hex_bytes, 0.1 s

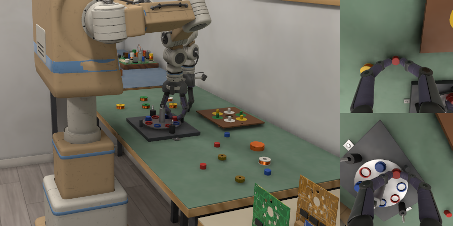R 33 502 1591, 4 99 14, 96 0 -28, 14, tips 0 -15 145, 0 15 146. L 84 523 1785, 0 100 0, 40 0 -92, 17, tips 0 16 146, 0 -18 147. Base. Camera 543, 1 30 96, 100 -3 0

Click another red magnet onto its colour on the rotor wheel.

80180080B800800800FF4800800800800800800800800800800800800FDE8007C07DF80085A7DC800800800
